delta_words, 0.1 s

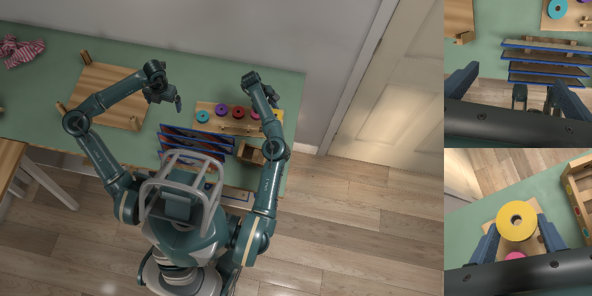R 169 1486 859, 45 87 -20, -40 0 -91, 55. L -252 1334 818, 0 100 0, 94 0 -34, 110. Base. Camera 1601, -2 90 43, 100 3 0

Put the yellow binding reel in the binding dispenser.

R left 4 up 9 near 18 tipaway 4 cw 18 tipleft 6 close 10 L right 0 B500500500
